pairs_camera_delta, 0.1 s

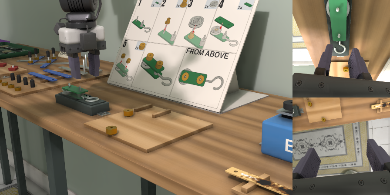R -85 -171 550, 31 79 53, 69 20 -70, 94. L -144 -61 957, 4 96 27, 87 -17 46, 34. Camera 291, -4 -96 -28

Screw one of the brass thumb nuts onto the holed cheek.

R: position x=+0 y=+0 z=+0 | L: position x=+26 y=+5 z=-23 rotation rx=+0.4 ry=+9.1 rz=+2.6
